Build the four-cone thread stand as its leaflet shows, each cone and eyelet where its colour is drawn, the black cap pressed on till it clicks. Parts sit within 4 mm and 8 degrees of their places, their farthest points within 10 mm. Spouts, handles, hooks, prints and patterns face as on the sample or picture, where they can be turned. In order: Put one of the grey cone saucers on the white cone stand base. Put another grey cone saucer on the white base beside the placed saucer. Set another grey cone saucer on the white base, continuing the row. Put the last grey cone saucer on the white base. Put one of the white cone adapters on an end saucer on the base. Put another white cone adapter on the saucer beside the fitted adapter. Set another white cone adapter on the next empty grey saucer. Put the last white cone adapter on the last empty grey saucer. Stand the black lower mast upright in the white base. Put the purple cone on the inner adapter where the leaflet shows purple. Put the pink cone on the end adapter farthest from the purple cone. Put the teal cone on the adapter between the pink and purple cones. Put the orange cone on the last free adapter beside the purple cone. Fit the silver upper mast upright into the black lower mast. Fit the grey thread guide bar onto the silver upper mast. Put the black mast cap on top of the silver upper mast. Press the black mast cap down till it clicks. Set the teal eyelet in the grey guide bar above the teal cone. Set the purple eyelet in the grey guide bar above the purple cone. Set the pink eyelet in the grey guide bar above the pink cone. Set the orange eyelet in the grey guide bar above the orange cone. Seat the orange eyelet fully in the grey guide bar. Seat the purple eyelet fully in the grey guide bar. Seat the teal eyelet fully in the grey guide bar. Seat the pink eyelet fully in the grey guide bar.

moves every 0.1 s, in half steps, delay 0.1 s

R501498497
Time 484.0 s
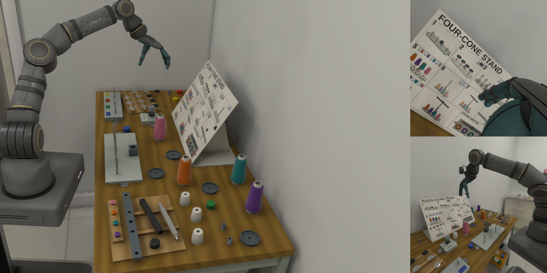C531 R461619573500600500600500502081t513490603i518589604m503590605e382601519

B500496506
B498484520
B497469539
B497457554
B498453561
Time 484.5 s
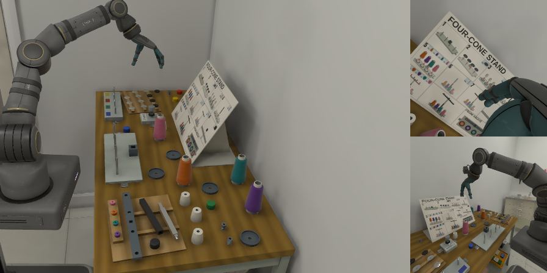C531 R453619571500600500600500509081t513490603i518589604m503590605e379601514

B497456557
B497466545
B498480526
hold
hold
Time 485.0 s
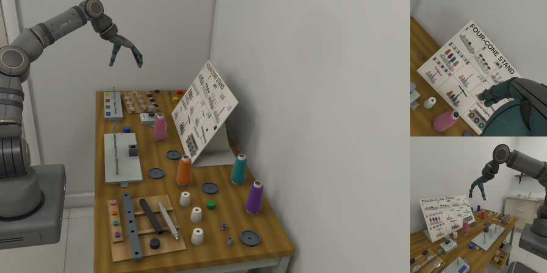C531 R437618566500600500597500524081t513490603i518589604m503590605e371601497

hold
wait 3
R502500499
hold
hold
hold
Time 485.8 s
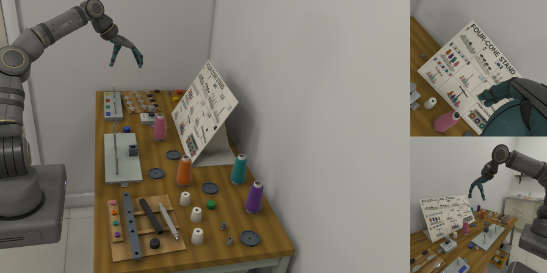C531 R437619567500600500597500524081t513490603i518589604m503590605e371601497

R501510497e500512500
R501528497e500530500
R501546497e500546500
R502552499e503554501
R503544498e503548501
R503528498e503532501
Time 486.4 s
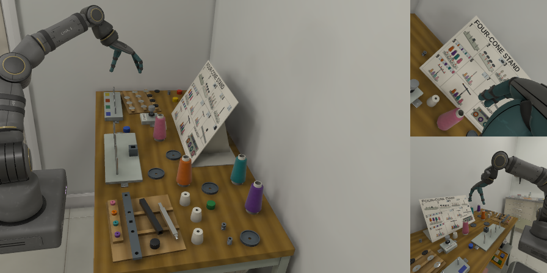C531 R437625567500600500597500524081t513490603i518589604m503590605e371607497

hold
hold
hold
R506500485t500501501i500499501m500498500
R513500470t500505501i500495501m500495500
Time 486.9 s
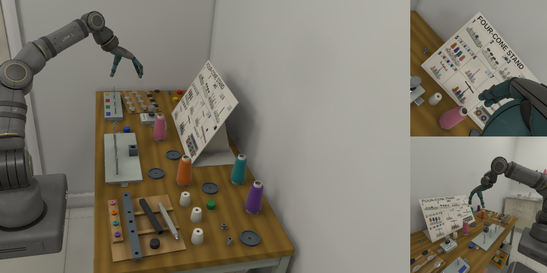C531 R437629567500600500597500524081t513490603i518589604m503590605e371611497

R526498440t500504501
R537498413t500507501i500496500m500495500
R546498390i500500499m500495500
R552500375i500502499
R557500368t500501500i500503498
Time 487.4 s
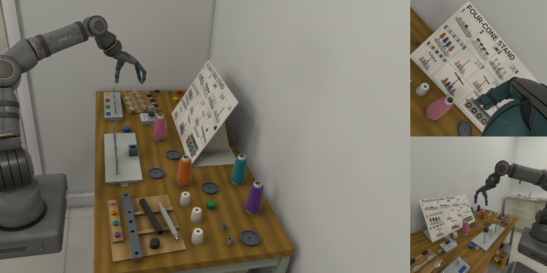C531 R443628552500600500597500524071t513498605i517579607m503582605e367606490

R558502365i500503498
R558502365i500503498
R558502365t500506501m500498500
R558502365t499500500i500506498m500499500
R559504367t500499500i500504498e505484460
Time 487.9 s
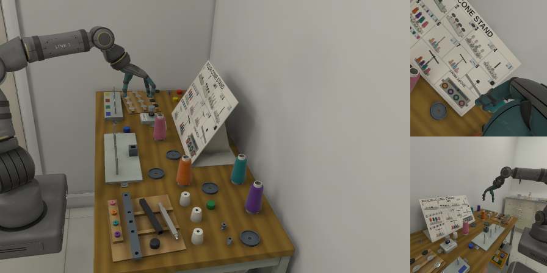C531 R455629524500600500597500524067t513500605i517579607m503580605e364597476

R562506369m500501500e515486469
R569510373498502501500
R575516376498504501500
R581522382
R586528388499506498500t500503500i500505499m500498500
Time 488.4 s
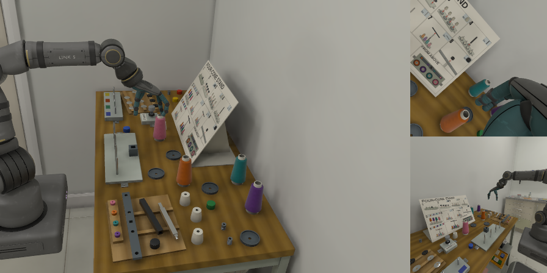C531 R468631497499600500597501523070t513498605i517580607m503581605e368594468

R591532392499506498500t500517501i500496501m500494500
R597538398499508498500t501530499i500486502m500489500
R601542405500508500500t500496499i501504499m500502500
R605548412500508500500i501506498
R608550419502508499500
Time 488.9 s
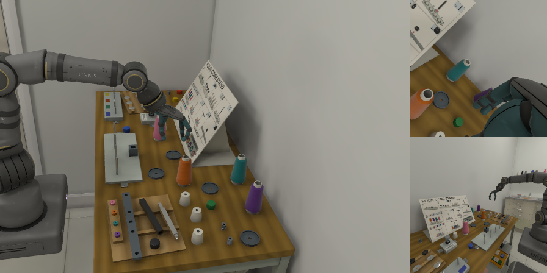C531 R488638476499600500598501518051t513512606i518576608m503576605e384591456

R610554425501508497500i500503498
R612558429501510497500i500500499
R611562432499510498500
R613562432499510498500i500499500
R612562433499510498500
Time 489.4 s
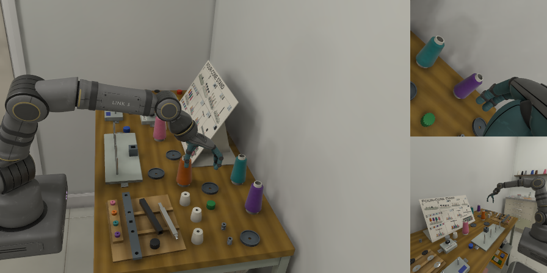C531 R510650460500600500599500512070t513498604i518581605m503581605e406597439

R613562435499510498500
R610562434500510500500
R606566436500510500500
R599572440499510498500
R592578447499510498500
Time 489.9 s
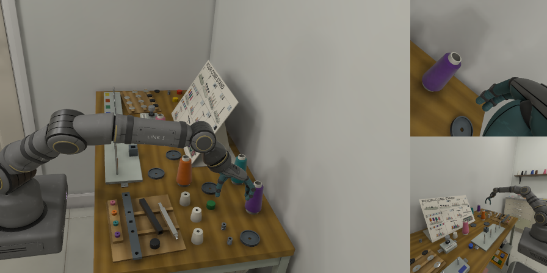C531 R533663446499600501600501505070t513498604i518581605m503581605e428613434

R574586457499510498500
R557590466499510498500
R535576481499508498500
R520556491499506498500
R510530497
